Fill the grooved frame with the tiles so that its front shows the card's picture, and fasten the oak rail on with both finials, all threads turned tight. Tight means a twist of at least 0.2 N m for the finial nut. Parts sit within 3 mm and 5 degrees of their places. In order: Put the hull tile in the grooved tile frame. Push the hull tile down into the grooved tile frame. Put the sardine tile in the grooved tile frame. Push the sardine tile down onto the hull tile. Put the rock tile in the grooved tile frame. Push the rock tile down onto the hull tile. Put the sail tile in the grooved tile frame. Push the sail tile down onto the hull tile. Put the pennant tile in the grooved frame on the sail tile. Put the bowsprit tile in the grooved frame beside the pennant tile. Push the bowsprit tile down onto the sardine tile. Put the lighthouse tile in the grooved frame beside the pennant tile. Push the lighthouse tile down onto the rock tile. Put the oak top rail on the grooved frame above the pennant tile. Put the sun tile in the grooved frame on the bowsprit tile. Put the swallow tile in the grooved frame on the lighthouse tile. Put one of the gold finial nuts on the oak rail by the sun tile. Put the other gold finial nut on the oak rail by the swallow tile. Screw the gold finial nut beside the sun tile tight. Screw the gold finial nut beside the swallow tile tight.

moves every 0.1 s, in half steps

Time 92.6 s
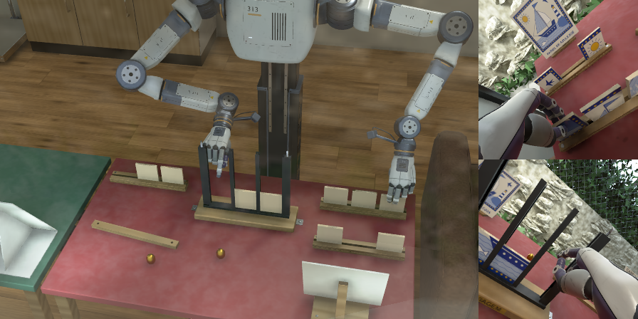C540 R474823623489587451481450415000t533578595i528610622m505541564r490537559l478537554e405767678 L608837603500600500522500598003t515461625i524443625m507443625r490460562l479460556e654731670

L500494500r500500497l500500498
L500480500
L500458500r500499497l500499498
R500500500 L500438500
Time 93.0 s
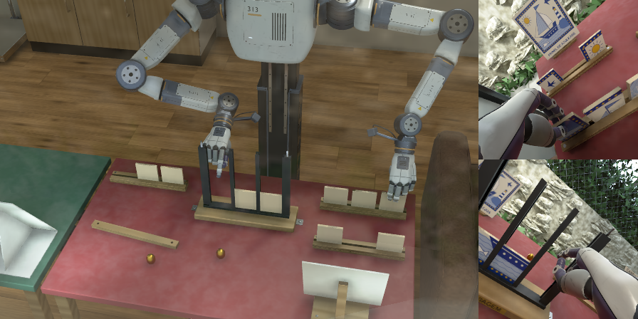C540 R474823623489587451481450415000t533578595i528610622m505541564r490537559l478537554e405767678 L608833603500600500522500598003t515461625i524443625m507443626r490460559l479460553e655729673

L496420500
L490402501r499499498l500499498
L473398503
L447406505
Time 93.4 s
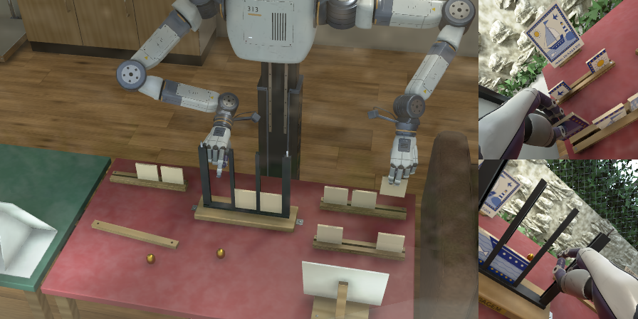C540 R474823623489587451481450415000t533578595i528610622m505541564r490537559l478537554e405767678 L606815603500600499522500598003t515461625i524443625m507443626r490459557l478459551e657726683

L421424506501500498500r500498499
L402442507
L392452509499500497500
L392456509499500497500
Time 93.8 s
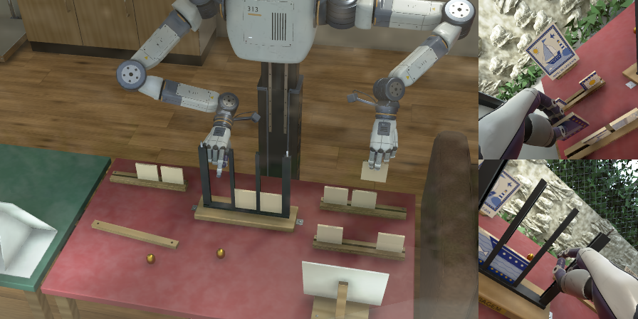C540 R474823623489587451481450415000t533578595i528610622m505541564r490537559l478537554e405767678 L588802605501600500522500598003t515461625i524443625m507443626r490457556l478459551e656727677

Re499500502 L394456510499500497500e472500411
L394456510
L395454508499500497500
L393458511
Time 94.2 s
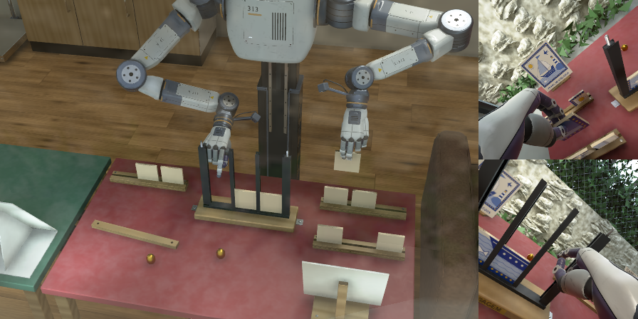C540 R474823623489587451481450415000t533578595i528610622m505541564r490537559l478537554e405767678 L568793606503600499522500598003t515461625i524443625m507443626r490457556l478459551e649726658

L391456511499500497500
Re500500500 L391456511500500496500e414482388
L392456509e402478393
L392454509e396472403
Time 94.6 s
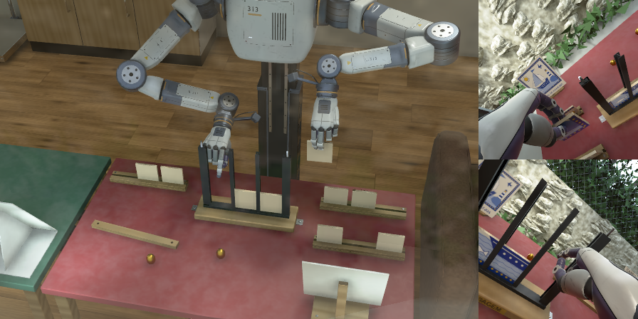C540 R474823623489587451481450415000t533578595i528610622m505541564r490537559l478537554e405768678 L547785608505600499522500598003t515461625i524443625m507443626r490457556l478459551e632723637

L392454509499500497500e388472413
L391454511e382468423
L393456511499502497500
L393456511
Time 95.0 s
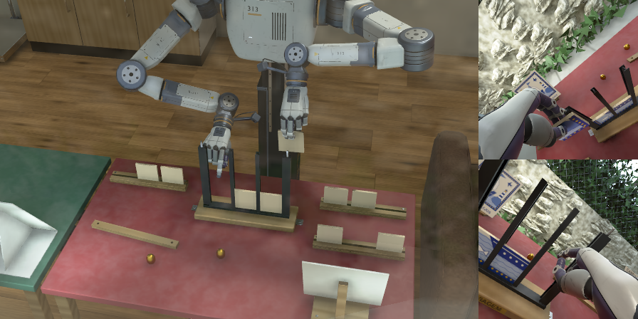C540 R474823623489587451481450415000t533578595i528610622m505541564r490537559l478537554e405768678 L526776610507600498522500598003t515461625i524443625m507443626r490457556l478459551e610718621

L392454509499500497500
L392454509e378470469
L391454511499500497500t502490497l500499500e382468478
L393456511e385468489
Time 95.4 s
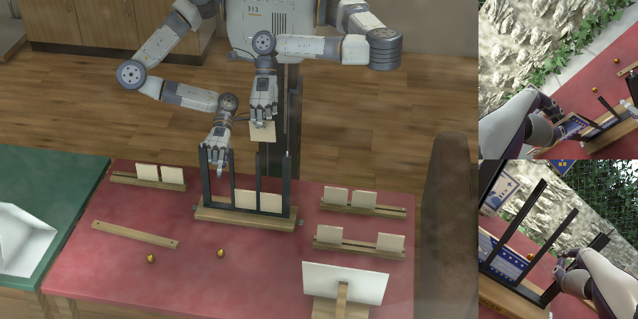C540 R474823623489587451481450415000t533578595i528610622m505541564r490537559l478537554e405768678 L505767612509600498522500598003t515461625i524443625m507443626r490457556l478459551e586712615

L393456511e387472497
L394456510498500499500e390474505
L397464504499500497500e394480510
L402484496499500497500e404492513
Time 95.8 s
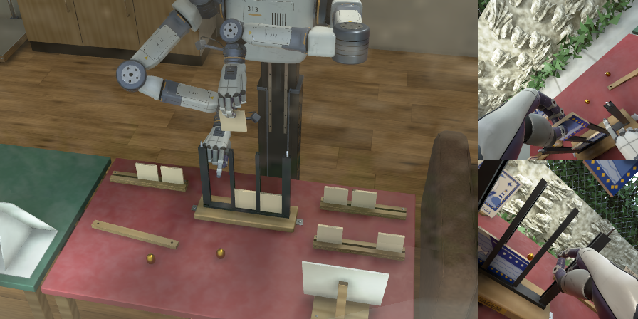C540 R474823623489587451481450415000t533578595i528610622m505541564r490537559l478537554e405768678 L484759614510599498522500598003t516461625i524443625m507443626r490457556l478458551e564707615

L424512485e428506510
L454544477498500499500
L483558477
L499554486
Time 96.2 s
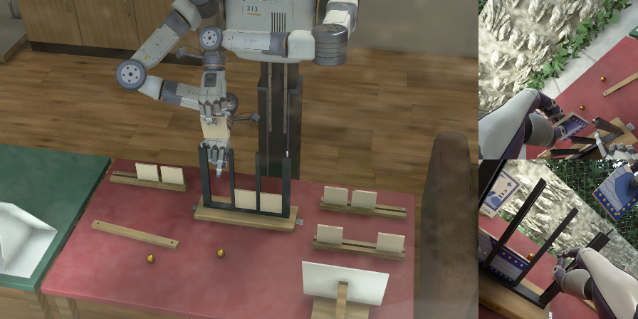C540 R474823623489587451481450415000t533578595i528610622m505541564r490537559l478537554e405767678 L473765611512599497522500598003t516461625i524443625m507443626r490457556l478458551e553711616

L501534494
L501516498
hold
hold
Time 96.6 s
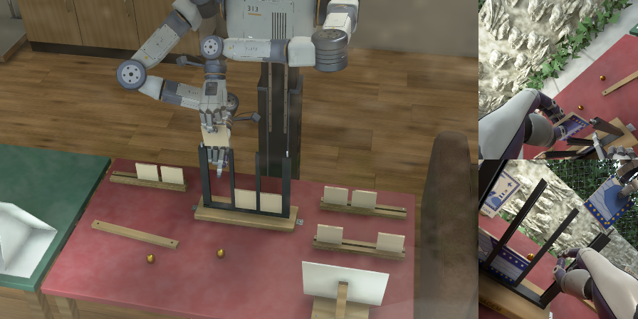C540 R474823623489587451481450415000t533578595i528610622m505541564r490537559l478537554e405767678 L473770610512599497522500598003t516461625i524443625m507443626r490457556l478458551e554713616

hold
L501504503497504498500
L501508507494504494500
L499512506496504495500
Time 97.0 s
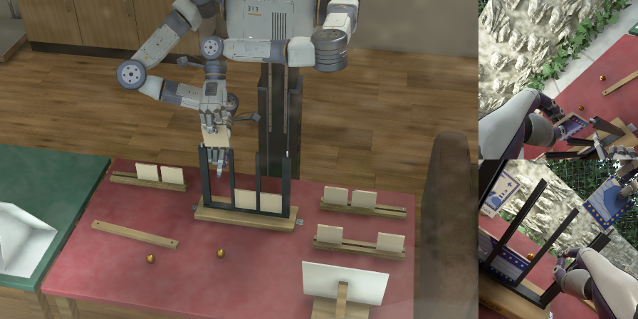C540 R474823623489587451481450415000t533578595i528610622m505541564r490537559l478537554e405767678 L473770610513599495523502597003t516461625i524443625m507443626r490457556l478458551e553713616

L498514503
L497512501
L497510501
L496506500
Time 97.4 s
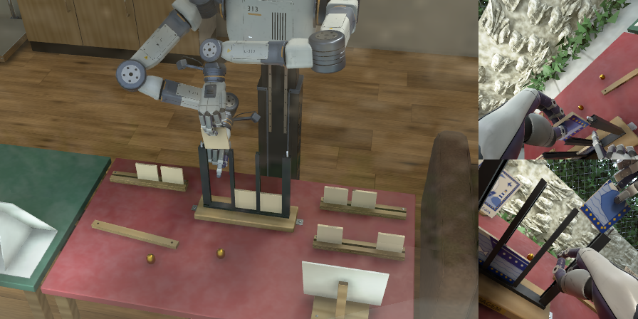C540 R474823623489587451481450415000t533578595i528610622m505541564r490537559l478537554e405767678 L472773611514599494524502597003t516461625i524443625m507443626r490457556l478458551e552714616

L497506501
L499508502499500502500
L503512499500500504500
L509516496501500510500
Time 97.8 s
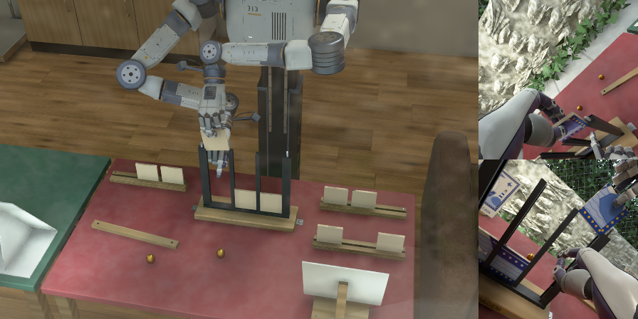C540 R474823623489587451481450415000t533578595i528610622m505541564r490537559l478537554e405767678 L472775611513599494524503597003t516461625i524443625m507444626r490457556l478458551e552716616

L514516496504500514500
L513512498503500511500
hold
hold
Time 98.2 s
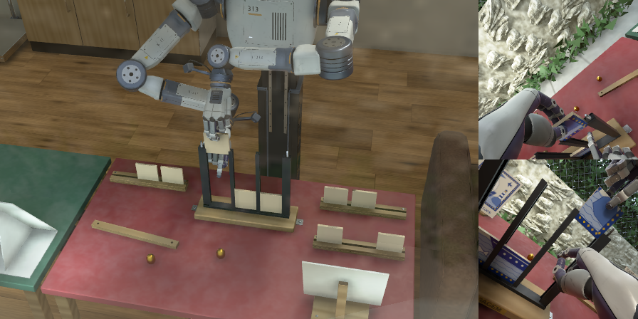C540 R474823623489587451481450415000t533578595i528610622m505541564r490537559l478537554e405767678 L474777610506600496524503597003t516461625i524443625m507443626r490457556l478458551e557718615

hold
hold
L503514499501500503500e505504498
L505532498502500505500e511516497
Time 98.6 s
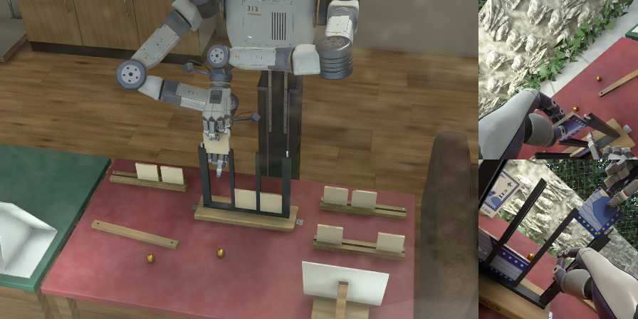C540 R474823623489587451481450415000t533578595i528610622m505541564r490537559l478537554e405767678 L474778610505600496524503597003t516461625i524443625m507443626r490457556l478458551e557718615

L504556500502500505500e511528497
Re501504498 L502568501502500505500e504538497
L500562500i499504499m499505498
L500544500
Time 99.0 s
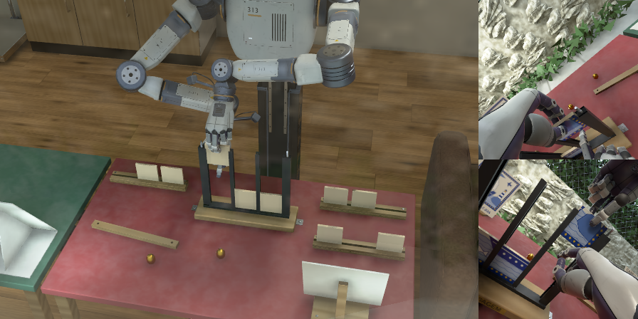C540 R474822623489587451481450415000t533578595i528610622m505541564r490537559l478537554e405767678 L474789610502600497524503597003t516461625i524443625m507443626r490457556l478458551e558725614

L502530501
L500516500t501492497i499503499m500504498
Lt500497499i500501499m500501499
Lt500501500i500499500m500499500
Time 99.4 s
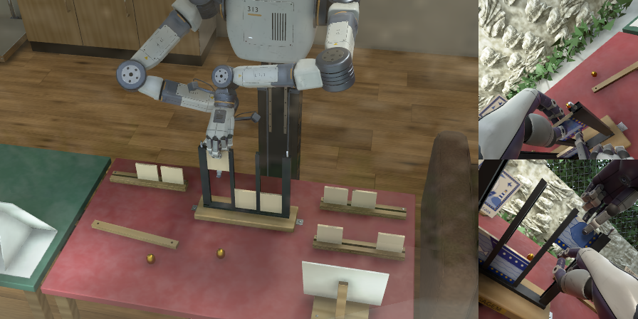C540 R474823623489587451481450415000t533578595i528610622m505541564r490537559l478537554e405768678 L474793610502600497524503597003t516462625i524443626m506443626r490457556l478458551e558727614

L500498500t500503500i500497500m500497500
Lt500505500i500495500m500495500
Ri500501499 Lt500508500i500494500m500494500r500502504l500502503
Ri501502499 Lt500505500i500497500m500497500l501503505
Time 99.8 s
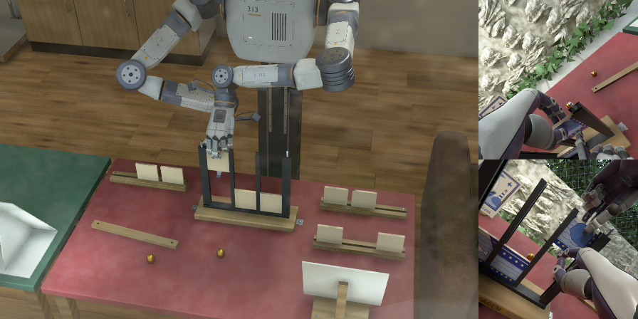C540 R474823623489587451481450415000t533578595i528609622m505541564r490537559l478537554e405768678 L474793610502600497524503597011t516465625i524439625m506439626r490457556l478458551e558727614

R500500500i501502499 Lr500502507l500501503
Ri501501499 Li500501500r500500504l501501505
Lr500500504
R500502500i500501499 L500496500r500500502l501501504
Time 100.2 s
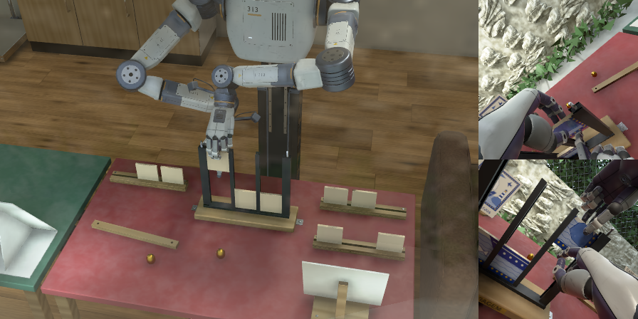C540 R474823623489587451481450415000t533578595i529609622m505541564r490537559l478537554e405768678 L474793610502600497524503597017t516469625i524437625m506437626r490459562l478460556e558727614

R500518500 L500482500r500500502
R500536500 L502462501r500500502
R500558500i500501500e517522503 L507438504l500500501
R500572500e521526503 L517424511r500501501
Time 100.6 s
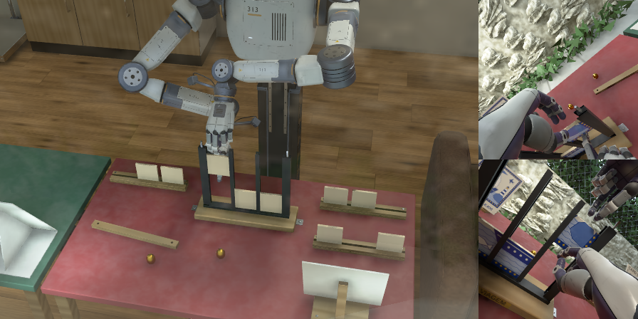C540 R474829623489587451481450415000t533578595i529610621m505541564r490537559l478537554e406770678 L475787611502600497524503597017t516469625i524438625m506437626r490459565l479461559e559724614

R500580500e526530503 L547450526
R499580502e526534507 L577490543
R502574501e525532505 L595524551
R502564501e523528504 L599536548502498501500e571514496
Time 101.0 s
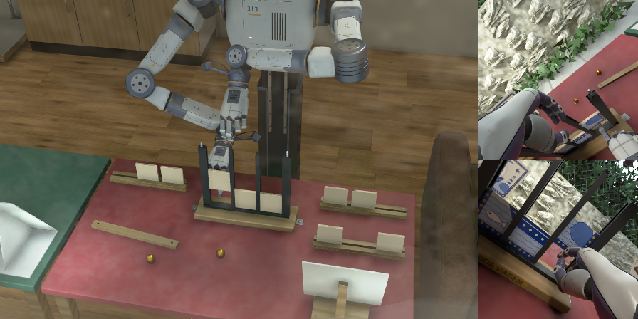C540 R474845623489587451481450415000t533578595i529610621m505541564r490537559l478537554e411776679 L487782618502600496524503597017t516469625i524438625m506437626r490460566l479461560e569721613

R501550503e520522504 L600546537e578518500
R500536504e515516506 L600550526503500499500e587522505
R501522507e510512503 L602554511503500499500e597524510
R502510508i499501500e504506500 L601556499e602524518
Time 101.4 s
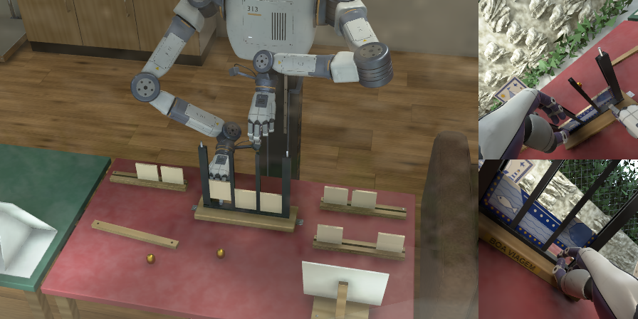C540 R474853624489587451481450415000t533578595i529610621m505541564r490537559l478537554e414780680 L507791623501600498523502597017t516469625i524438625m506437626r490460566l479461560e586725614

R503504511e503506504 L601556487e609524526
R503504511e504506505 L599558482e611522534
R503506511 L598558479502498501500e608520544
R502506513 L598558481e607514550
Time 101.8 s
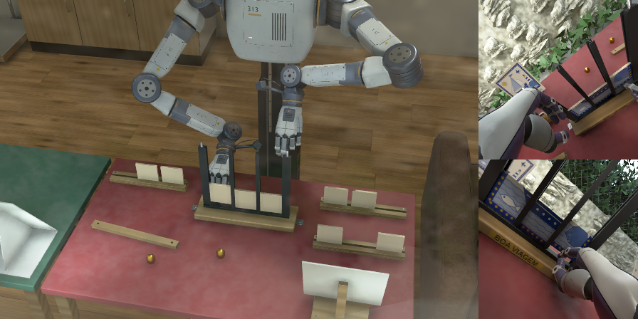C540 R475854626489587451481450415000t533578595i528612621m505541564r490537559l478537554e415781681 L527802620501600498523501597017t516469625i524438625m506437626r490460566l479461560e608729620

R502498517i501499500 L598558481
R505488524 L598556481502500501500
R509470533 L598558479
R519452536i500499500 L598556479e588520581
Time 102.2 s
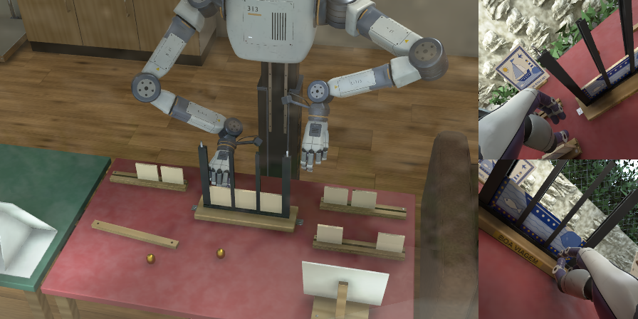C540 R476851631489587451481450415000t533578595i529611621m505541564r490537559l478537554e414781682 L546814616500600500522500597017t516469625i524438625m506437626r490460566l479461560e628732633

R534432521e500494488 L595554482
R548420499500498500500e511490472 L587550484
R557414484500496500500e520488463 L565538486
R560416478500494500500e526488462 L544528490502498501500e528506536
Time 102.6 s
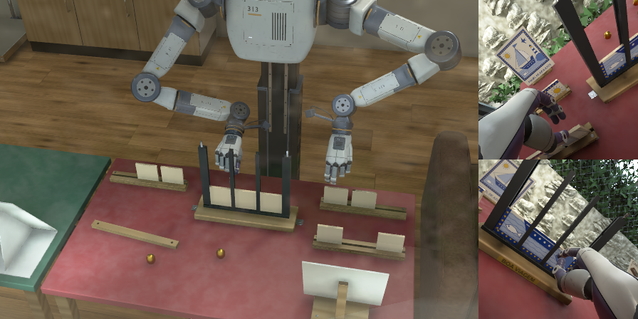C540 R484836632490587451482450415000t533578595i529610621m505541564r490537559l478537554e415779678 L563824613500600500522500597017t516469625i524438625m506437626r490460566l479461560e640734646

R555422476499494502500e527490460 L522512494
R549430470e526488462
R530454459500498500500e517486469
R511478451e506482476
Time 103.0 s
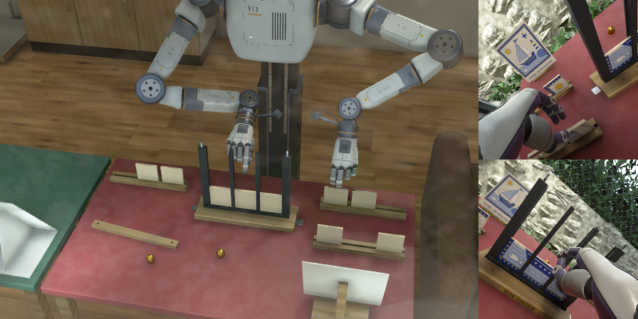C540 R494823626491587451485450415000t533578595i529610621m505541564r490537559l478537554e420777671 L566825612500600500522500598017t516469625i524438625m506437626r490460566l479461560e642734649

R497498452
R494504462
R494504478
hold
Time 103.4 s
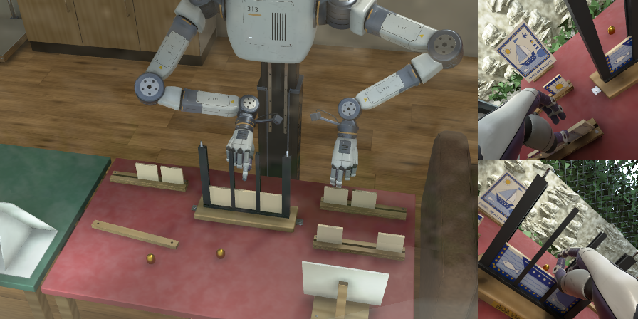C540 R493823619491587451485450415000t533578595i529610621m505541564r490537559l478537554e420775669 L565825612500600500521500598017t516469625i524438625m506437626r490460566l479461560e642734649

R500500500
hold
hold
L498516499
L498532499
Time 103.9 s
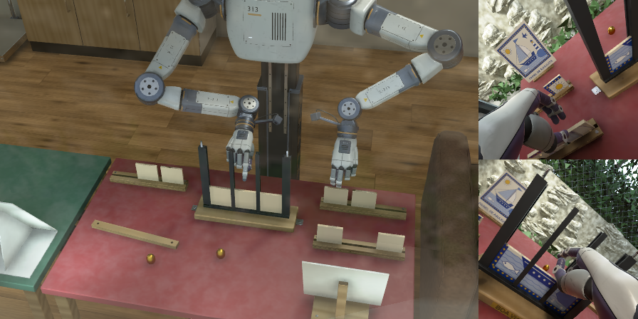C540 R493823619491587451485450415000t533578595i529610621m505541564r490537559l478537554e420775669 L565826612500600500521500598017t516469625i524438625m506437626r490460566l479461560e642735648

L498544499
L498542499t499494500i500505500m500506500
L500540500
L499532502t500494500i500506500m500506500
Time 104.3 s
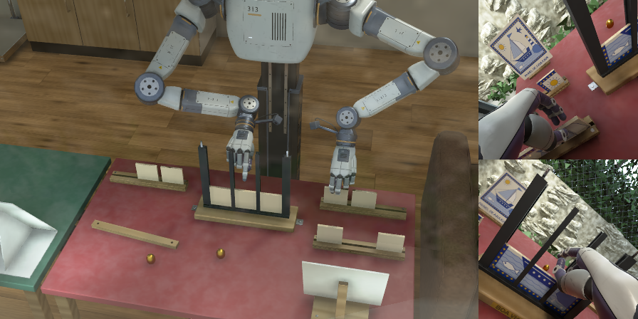C540 R493823619491587451485450415000t533578595i529610621m505541564r490537559l478537554e420775669 L565834612500600500521500598009t515465625i524441626m506442626r490460566l479461560e639739646

L500520500t500494500i500506500m500506500
Lt500494500i500506500m500506500
Lt500497499i499503500m500502499
L500502500501500498500t501492497i499502499m499502498l500500499
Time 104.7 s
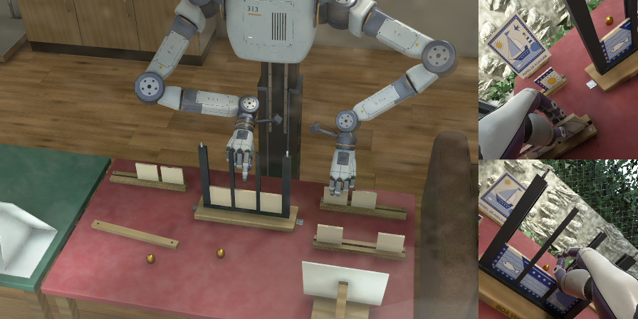C540 R493823619491587451485450415000t533578595i529610621m505541564r490537559l478537554e420775669 L565836612500600500522500598004t515464626i525445626m507445627r490460566l479461560e638740645

Lt501487495i498504498m499504497r500500497l501500497
L500502500t501488496
Lt501490497r500500497
Li499505498r500500497l501500497
